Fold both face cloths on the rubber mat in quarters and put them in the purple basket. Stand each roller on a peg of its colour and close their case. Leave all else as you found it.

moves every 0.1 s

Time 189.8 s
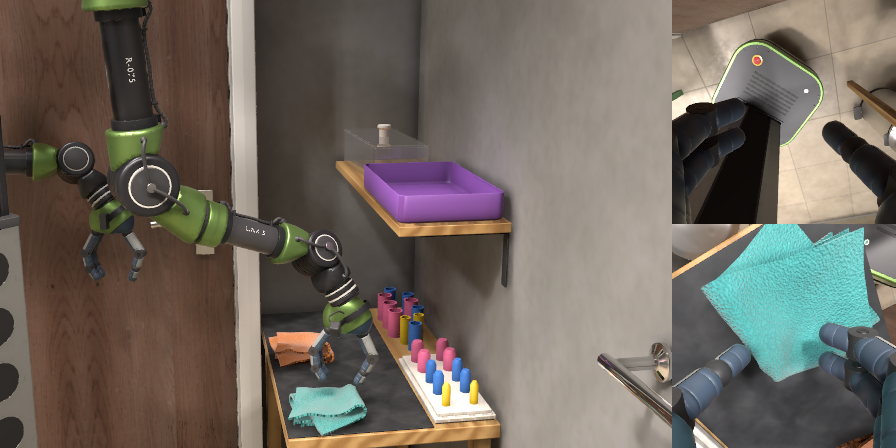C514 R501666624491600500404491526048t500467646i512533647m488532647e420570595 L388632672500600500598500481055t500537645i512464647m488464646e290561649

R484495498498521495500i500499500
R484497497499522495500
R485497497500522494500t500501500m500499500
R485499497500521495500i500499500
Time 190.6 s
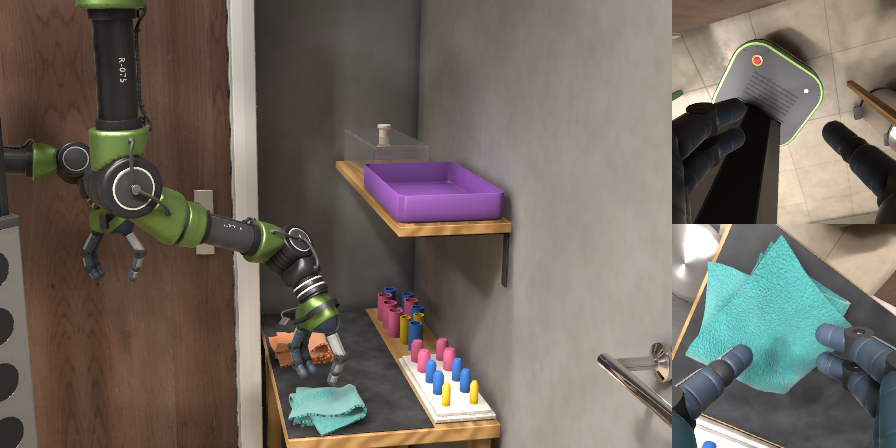C514 R491665622503600501429502570044t500469645i512530646m488530646e413570592 L387632672500600500598500481055t500537645i512464647m488464646e290561649

R485501497502521496500t500500501i500500501m500500501
R485502497502521496500
R485503497502522497500t500499500i500499500m500499500
R485504497502522497500i500499500m500499500
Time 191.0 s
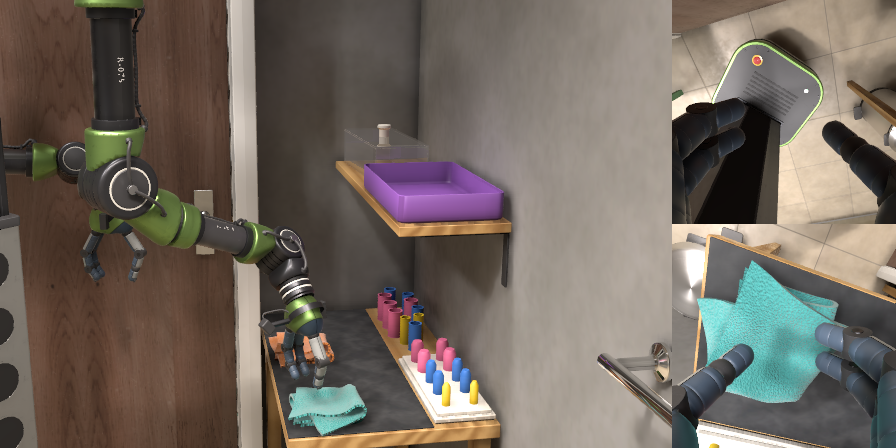C514 R486666621508600501449503586044t500469646i512530647m488530647e411570590 L387632672500600500598500481055t500537645i512464647m488464646e290561649

R485504496503521497500t500501500
R486505497503519497500
R487505497503517498500
R491504498502513499500
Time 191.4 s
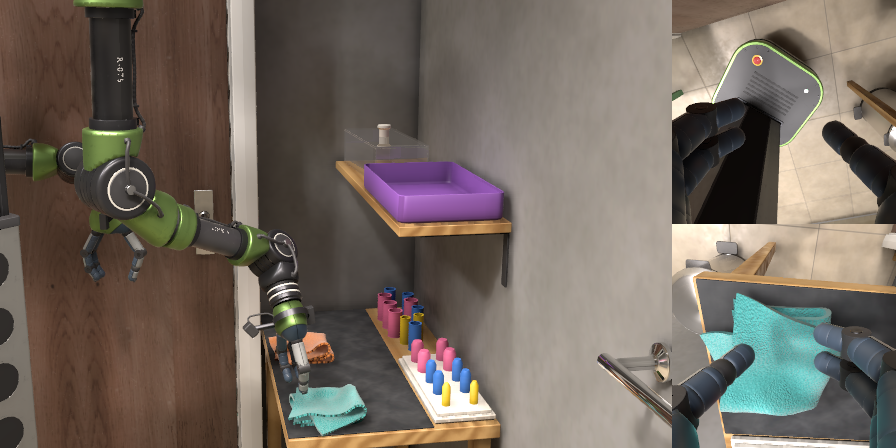C514 R481667621513599502471502596042t500470646i512529647m488529647e410570589 L387632672500600500598500481055t500537645i512464647m488464646e290561649

R494502498501509499500
R497501499
R498500500500502500500
R499500500
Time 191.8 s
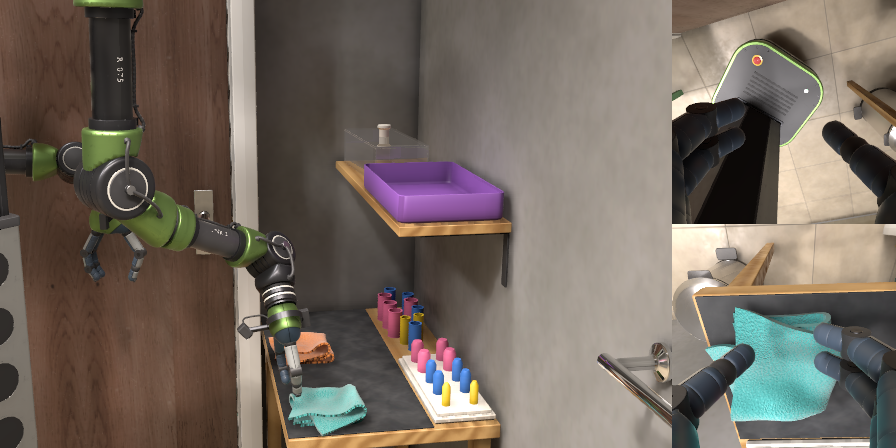C514 R480668620514599502478501598042t500470646i512529647m488529647e410570589 L387632672500600500598500481055t500537645i512464647m488464646e290561649

hold
hold
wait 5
R500501499500499500500i500499500m500499500
R499502499500497501500t500502499m500498499
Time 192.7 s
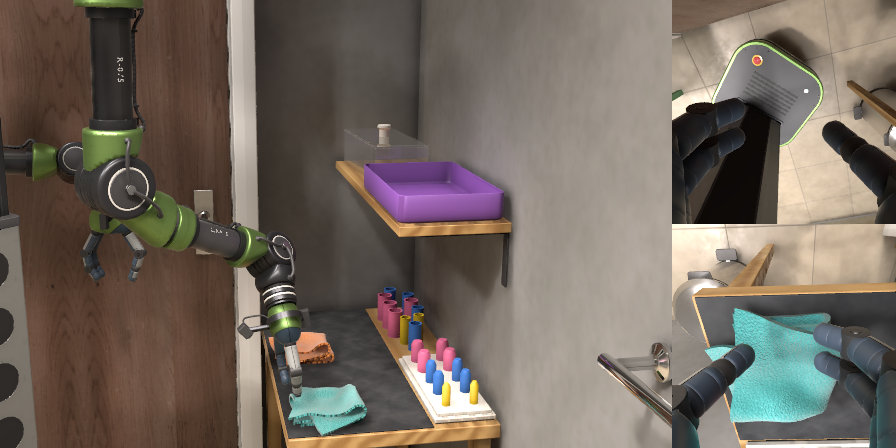C514 R480668620513599502478501598041t500470646i512529647m488529647e411570589 L387632672500600500598500481055t500537645i512464647m488464646e290561649

R498505499499494503500t500501500m500499500
R497507498499493504500t500501500i500499500m500499500
R497510498499492504500t500504499i500496499m500497499
R497511497499492504500t500501500i500499500m500499500
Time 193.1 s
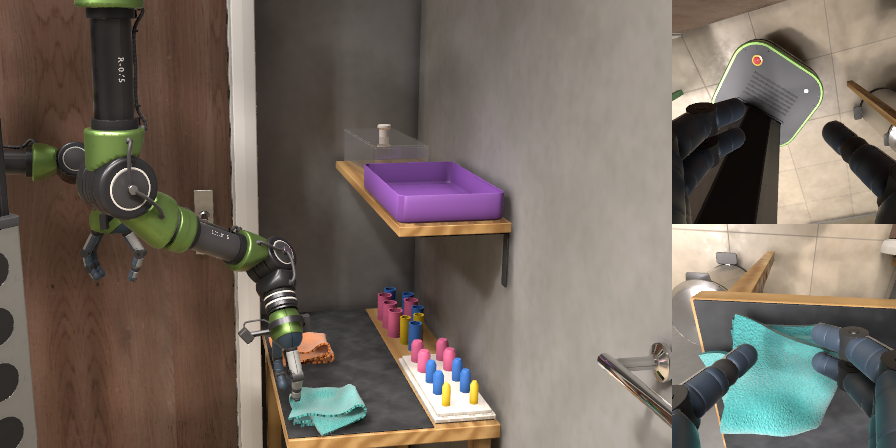C514 R479671620509600502470501595036t500473645i512527647m488527646e411570590 L387632672500600500598500481055t500537645i512464647m488464646e290561649

R497511498499494504500t500504499i500497499m500497499
R498512498499495503500t500499500i500499500m500501500
R499512499500497502500m500499500
R500512499t500499501m500500501
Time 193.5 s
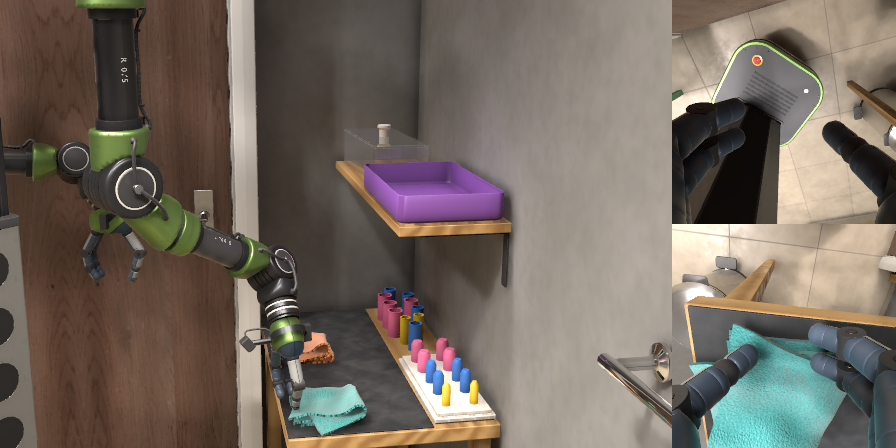C514 R478675619505600502464500593036t500473645i512526646m488526646e413570592 L387632672500600500598500481055t500537645i512464647m488464646e290561649

R500511499501501501500
R501510500501503501500
R501508500501504500500
R502506500501504500500
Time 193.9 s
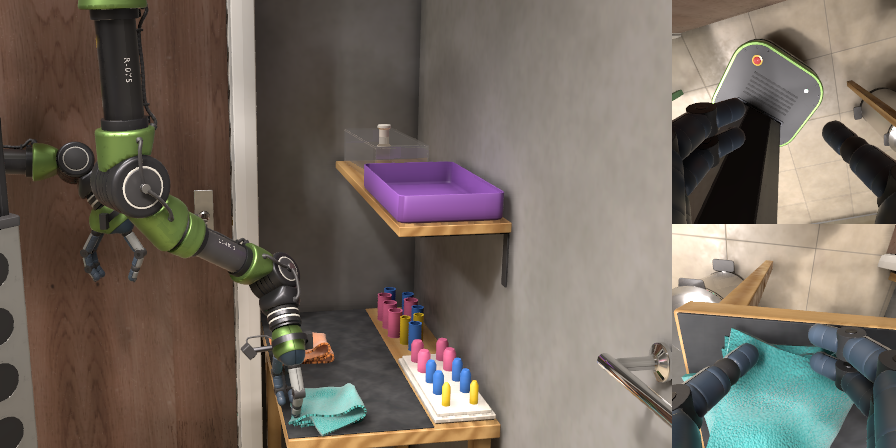C514 R479679619504600502467499594035t500473646i512526646m488526647e416570594 L387632672500600500598500481055t500537645i512464647m488464646e290561649

R501504500
R501503500500502500500t500498499i500502500m500502499
R500502501
R500502501500501500500t500495500i500504500m500504500
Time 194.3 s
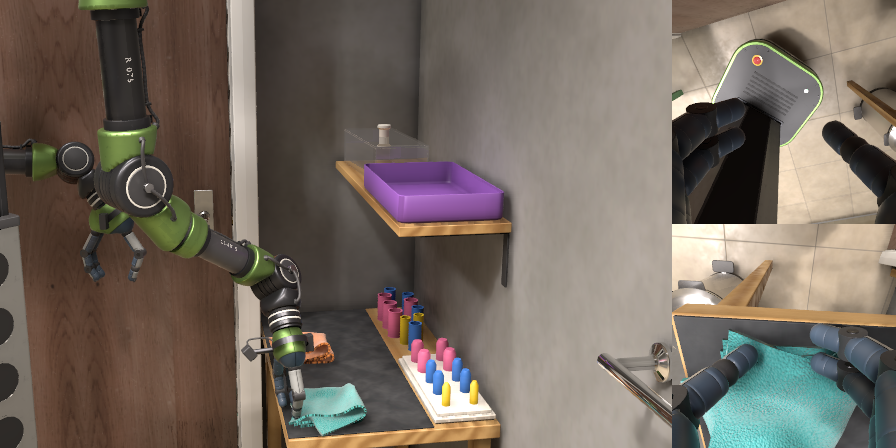C514 R479679619505600502469499595037t500472645i512527646m488527646e417570594 L387632672500600500598500481055t500537645i512464647m488464646e290561649

R499501502m500505500
R499501502t500493501i500504500m500507501
R499500503t500493501m500507501
R499501503t500491501i500504500m500508501
